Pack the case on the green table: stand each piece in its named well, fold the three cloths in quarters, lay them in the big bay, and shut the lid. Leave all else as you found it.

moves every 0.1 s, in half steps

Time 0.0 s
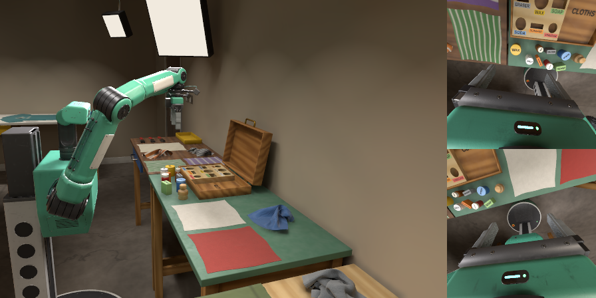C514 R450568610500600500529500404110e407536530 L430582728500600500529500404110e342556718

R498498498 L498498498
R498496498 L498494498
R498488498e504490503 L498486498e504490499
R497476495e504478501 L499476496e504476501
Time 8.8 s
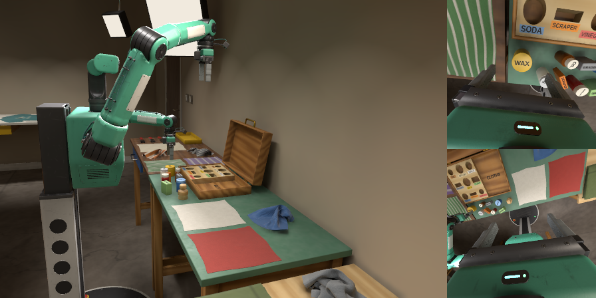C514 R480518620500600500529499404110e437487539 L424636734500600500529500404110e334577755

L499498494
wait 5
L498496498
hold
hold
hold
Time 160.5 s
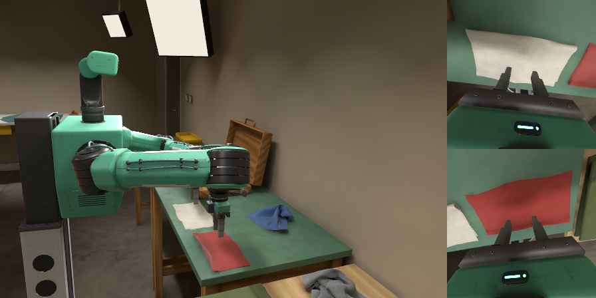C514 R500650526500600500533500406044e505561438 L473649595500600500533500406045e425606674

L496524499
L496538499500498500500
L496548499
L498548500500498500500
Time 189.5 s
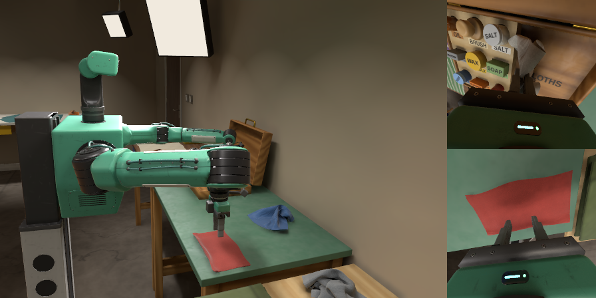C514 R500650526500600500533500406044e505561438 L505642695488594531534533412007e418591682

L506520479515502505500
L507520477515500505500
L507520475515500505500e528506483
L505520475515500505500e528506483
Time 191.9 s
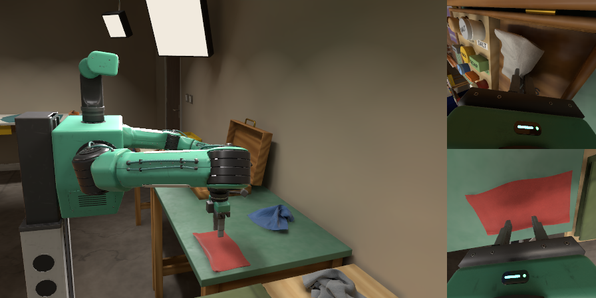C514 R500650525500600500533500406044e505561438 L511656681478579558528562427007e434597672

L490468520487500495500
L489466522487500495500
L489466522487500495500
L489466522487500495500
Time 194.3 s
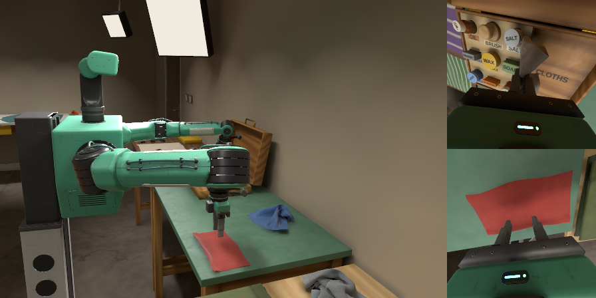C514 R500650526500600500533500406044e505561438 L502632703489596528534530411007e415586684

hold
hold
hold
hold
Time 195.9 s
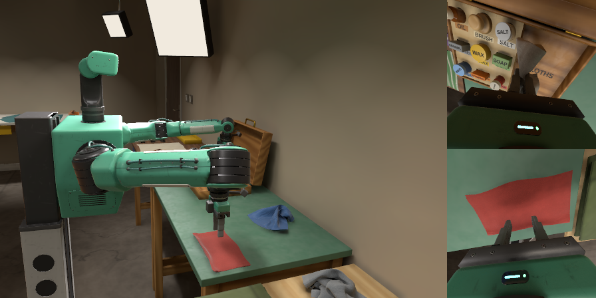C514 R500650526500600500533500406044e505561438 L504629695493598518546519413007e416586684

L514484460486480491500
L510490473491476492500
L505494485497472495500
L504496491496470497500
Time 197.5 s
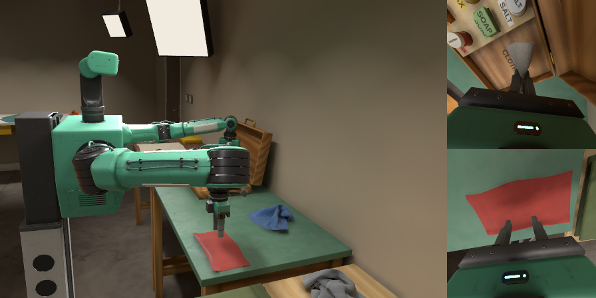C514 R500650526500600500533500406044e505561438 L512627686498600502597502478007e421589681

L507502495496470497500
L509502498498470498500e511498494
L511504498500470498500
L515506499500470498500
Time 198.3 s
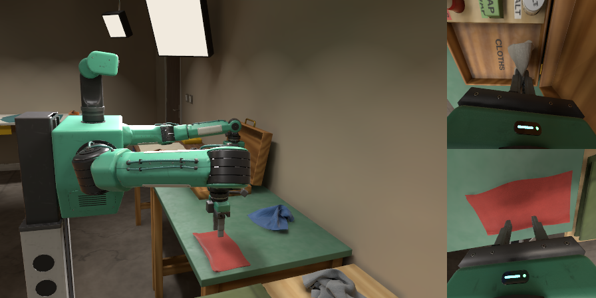C514 R500650526500600500533500406044e505561438 L518631687500600500597500523004e427591678

L511510504500476500500
L508506502500482498500
L504502499500490498500
hold
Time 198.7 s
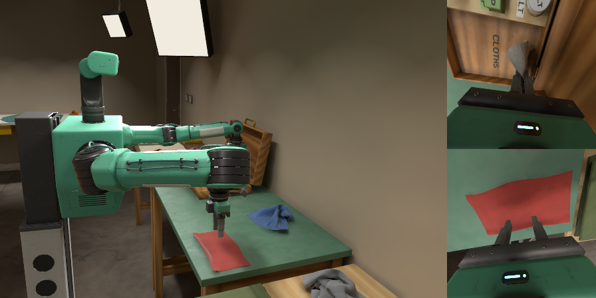C514 R500650526500600500533500406044e505561438 L521633687500600500593500535004e429591676

L498498500
hold
hold
hold
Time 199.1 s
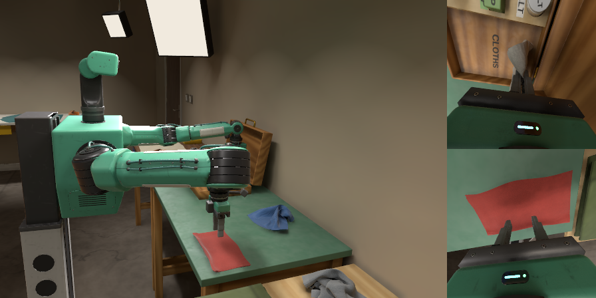C514 R500650526500600500533500406044e505561438 L521633688500600500593500536004e429592676

hold
hold
hold
hold
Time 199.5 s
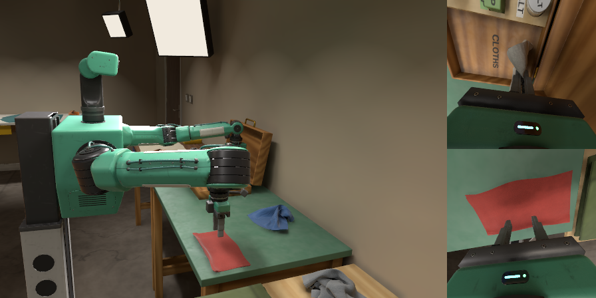C514 R500650526500600500533500406044e505561438 L521633688500600500593500536004e429591676

hold
hold
hold
hold
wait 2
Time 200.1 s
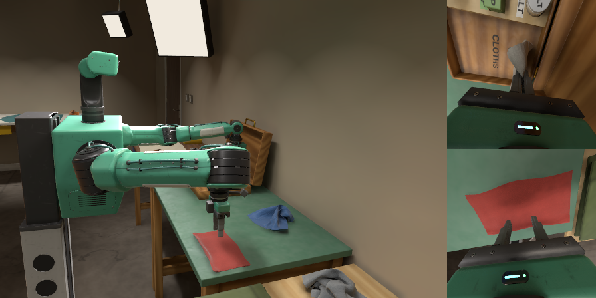C514 R500650526500600500533500406044e505561438 L521633688500600500593500536004e429591676

L498504498
L500510498
L498518498
L495522497
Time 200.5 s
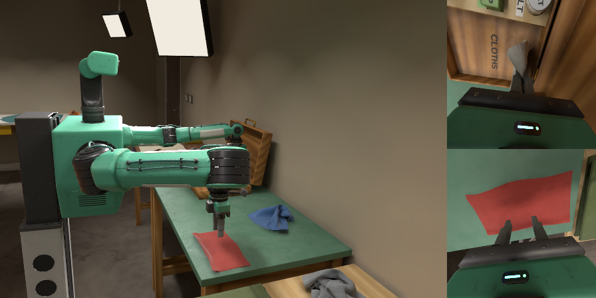C514 R500650526500600500533500406044e505561438 L521636688500600500593500536004e429593676

L485520495
L477512491
L474506489
L472504488
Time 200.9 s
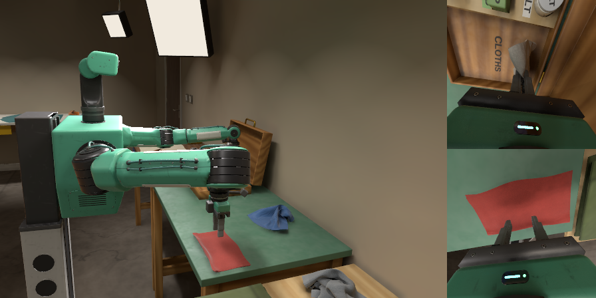C514 R500650526500600500533500406044e505561438 L517639686500600500593500536004e424595678

L472504488e479500512
L472504488
L472504488500500498500
L470504488
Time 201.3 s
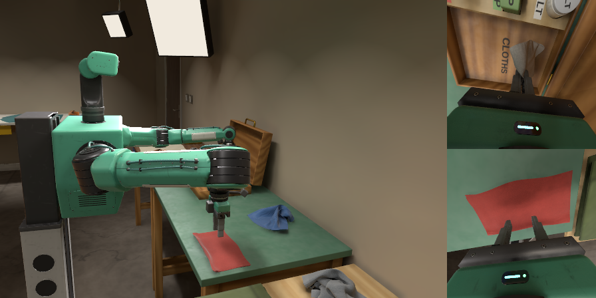C514 R500650526500600500533500406044e505561438 L511641684501600500593499536004e418596681

L472504488503500496500
L472504488
L474504489501500496500
L474504489
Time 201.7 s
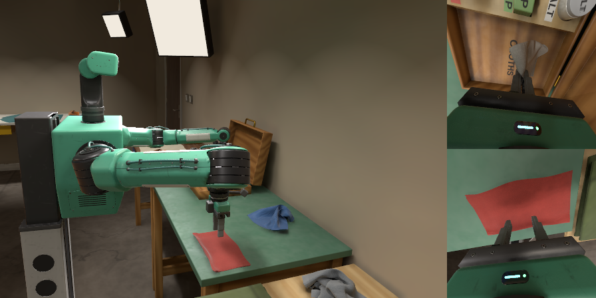C514 R500650526500600500533500406044e505561438 L505643682504600502593496536004e411597684

L481502492
L487500493500500498500
hold
L496498497
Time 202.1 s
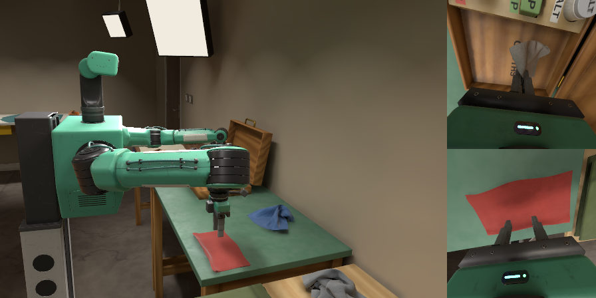C514 R500650526500600500533500406044e505561438 L503643681505600502593495536004e408597685

hold
hold
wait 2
L495502497501500496500
L489506494504500493500
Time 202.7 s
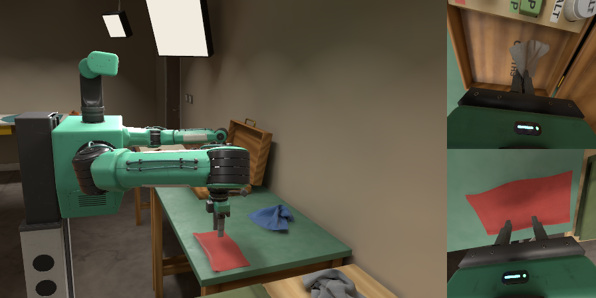C514 R500650526500600500533500406044e505561438 L503643681505600502593495536004e407597685

L483510492504500489500
L479514492505500485500
L477518491506500483500
L477516491508500483500
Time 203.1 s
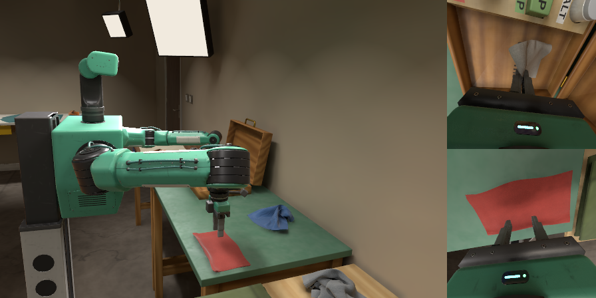C514 R500650526500600500533500406044e505561438 L499647679516599506592483535004e398598688

L480516490508500483500
L480516490506500483500
L477516491506500483500
L477516493508500481500
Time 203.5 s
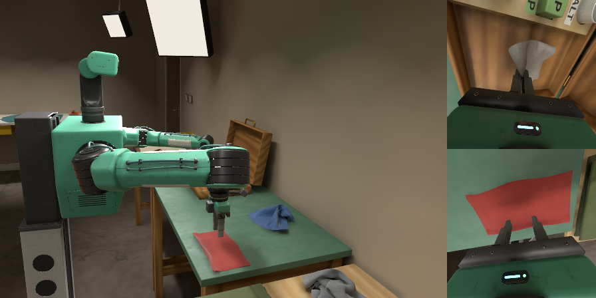C514 R500650526500600500533500406044e505561438 L495651678528595511589470534004e388598689

L477516491508500481500
L480516490506500481500
L480516490506500481500
L477514491508500481500
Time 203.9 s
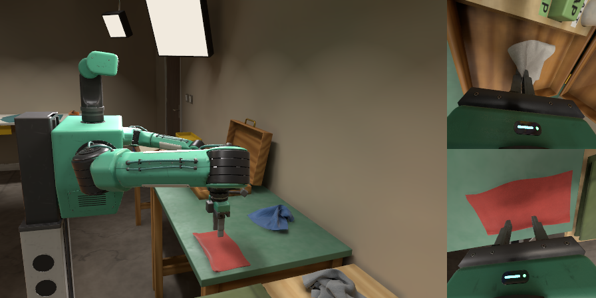C514 R500650526500600500533500406044e505561438 L491655676541590516584456532004e378597690

L477512491505500485500
L481510492504500489500
L487506493
L491502494501500496500
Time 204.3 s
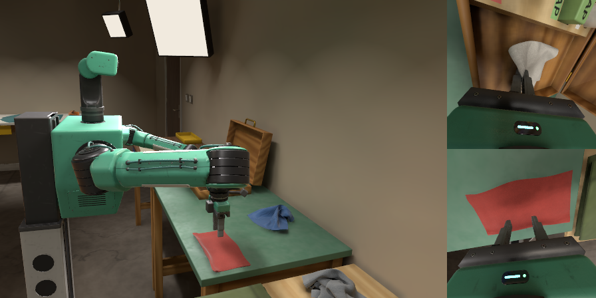C514 R500650526500600500533500406044e505561438 L487657675548585519580448530004e372596691

L495500495
hold
hold
hold
L498496500500500500508
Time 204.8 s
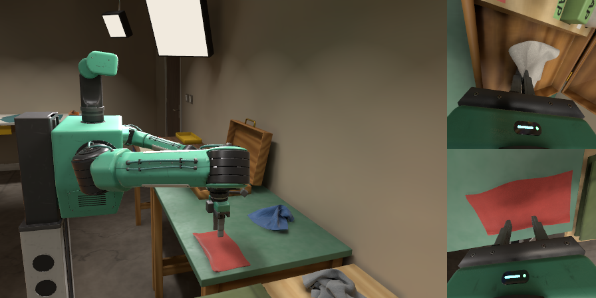C514 R500650526500600500533500406044e505561438 L486658674549585519579447530004e371595691

L495494497500500500518
L491492496
L487488493502500500506
L481484492
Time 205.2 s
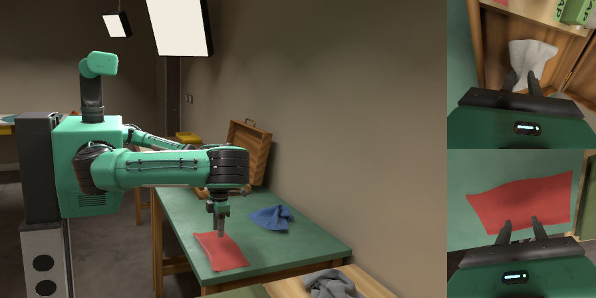C514 R500650526500600500533500406044e505561438 L485657674549585519579447530028e370594691

L476478489500500500500
L474472489498500502500
L474466489497500505504
L480458490496500511500
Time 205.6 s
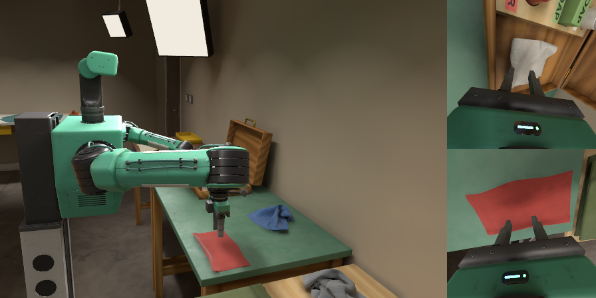C514 R500650526500600500533500406044e505561438 L480651672548586518580449531032e366591691

L485450493494500519504
L493444494490500527500e534496503
L500438498487500532504
L510436500487500534500
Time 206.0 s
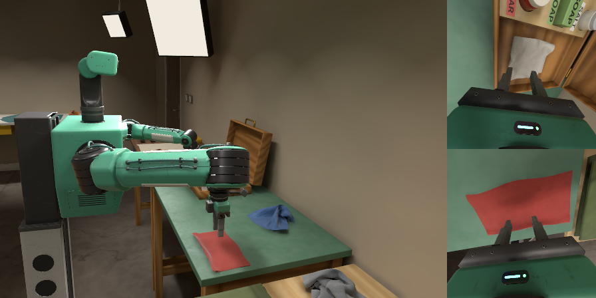C514 R500650526500600500533500406044e505561438 L478642671534593513587463533040e372589692

L514444501487500534500
L516456503487500532500
L516468503490500531500
L508484502494500517500
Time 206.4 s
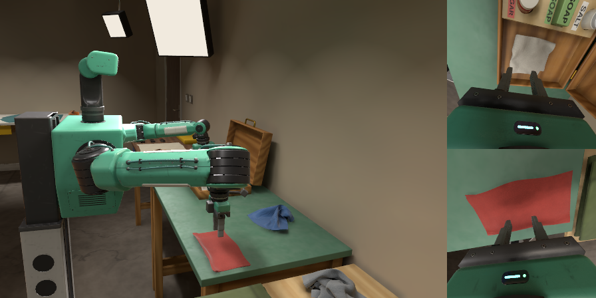C514 R500650526500600500533500406044e505561438 L481631672511599504593489536040e387592691

L502492498499500506500
hold
hold
L505506495500500500460
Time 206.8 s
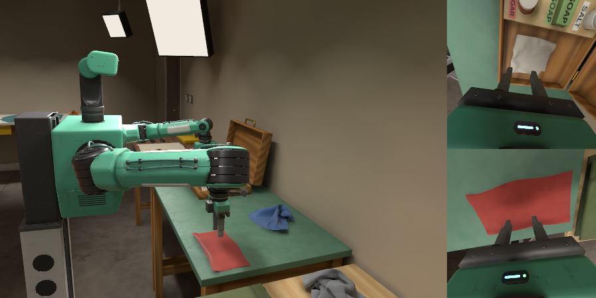C514 R500650526500600500533500406044e505561438 L482630672505600502593494536040e389592690

L516514491
L529526486500500502500
L540536482
L547544479499500504500
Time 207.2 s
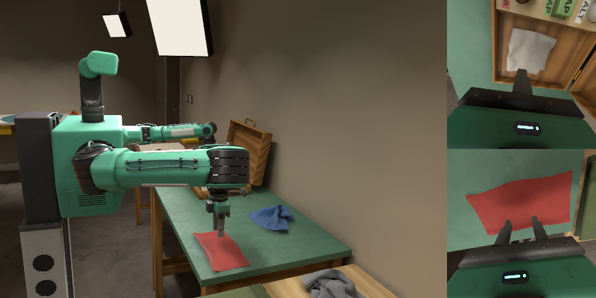C514 R500650526500600500533500406044e505561438 L487634671504600502593495536000e396595689

L550546477499500504500
L550546477499500504500
L547546479e558518477
L543552480500500502500
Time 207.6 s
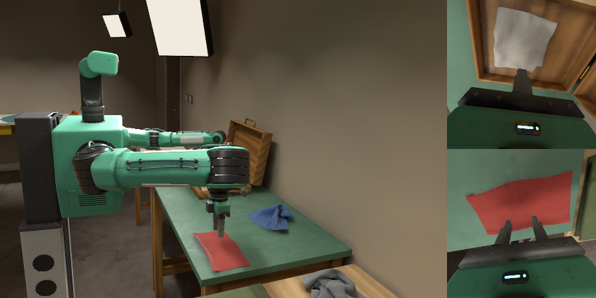C514 R500650526500600500533500406044e505561438 L499646666501600500593499536000e407600684

L534554484500500502500
L518556491
L505552497
L498538498
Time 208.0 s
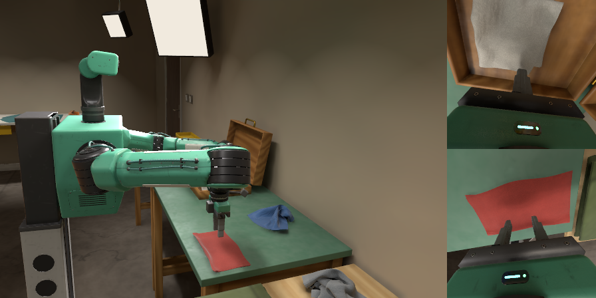C514 R500650526500600500533500406044e505561438 L504658664500600500593500536000e412605681

L498522498
L500508498
hold
hold
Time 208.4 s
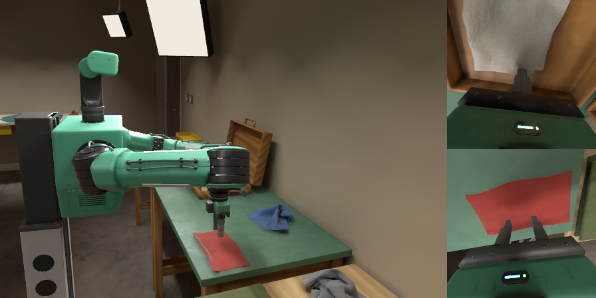C514 R500650526500600500533500406044e505561438 L504661664500600500593500536000e412606681

hold
L496498499
hold
L498500498
L498500498
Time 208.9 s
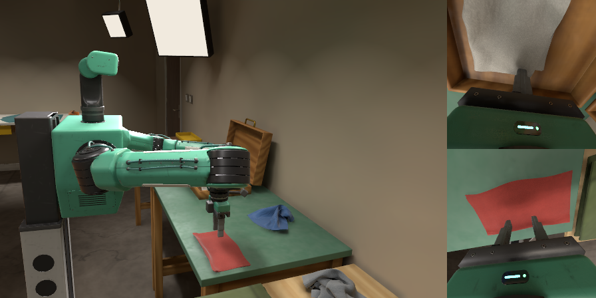C514 R500650526500600500533500406044e505561438 L504662664500600500593500536000e412606681

L498502498
hold
L500500500
L502500502
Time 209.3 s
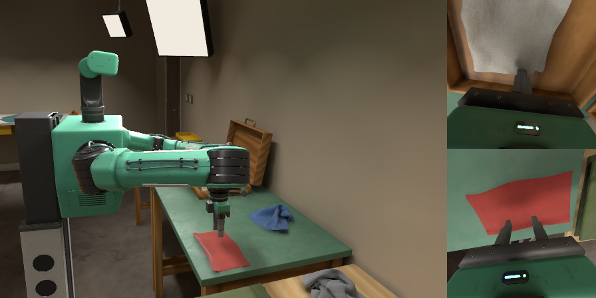C514 R500650526500600500533500406044e505561438 L504662664500600500593500536000e412607681

L505500505
L507500506
L509500508
L509500508
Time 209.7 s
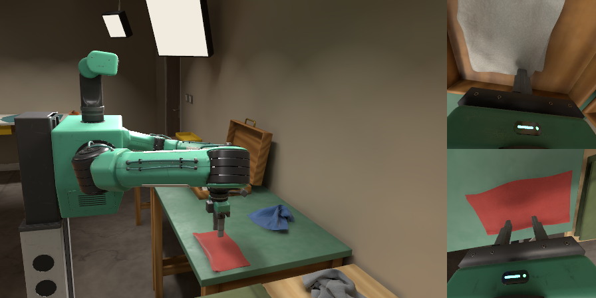C514 R500650525500600500533500406044e505561438 L506662665500600500593500536000e414607680

L509500508
L509500508
L509500508
L507500506
